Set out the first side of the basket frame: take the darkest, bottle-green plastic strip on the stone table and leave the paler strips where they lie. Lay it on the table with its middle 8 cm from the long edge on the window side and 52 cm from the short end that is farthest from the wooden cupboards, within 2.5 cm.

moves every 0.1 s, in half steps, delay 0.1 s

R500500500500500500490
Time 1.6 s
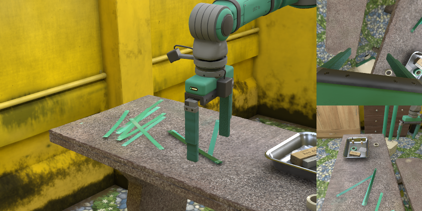C520 R520620521499600507559495581128e587541585

R499504516503502501500
R498512539506504504491
R498518566508508507500
R496522588511510508490
R496524601514510509500
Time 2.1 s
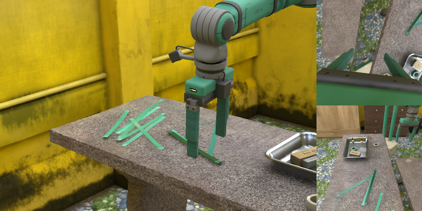C520 R519623531496599512563493578099e591541588

R495524604514510509490
R496522606514512509500
R495520604514512509490
R495520604516512510500
R495522604516512510491
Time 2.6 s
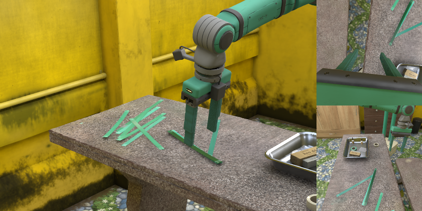C520 R518630563489596527572488568079e604541596

R495522604514510511500
R497522603514510509490
R497522603514512509500
R497526603516512510490
R496528601516512510500
